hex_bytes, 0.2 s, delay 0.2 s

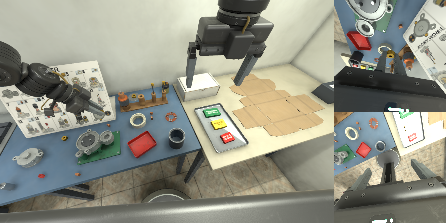R 112 187 245, 0 100 0, 100 0 6, 110. L -285 411 334, 40 90 19, -42 0 91, 20. Base. Camera 563, 0 78 63, 100 0 0

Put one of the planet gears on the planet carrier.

8008008008008008000009556E97FC8687FD8CBD94800800800
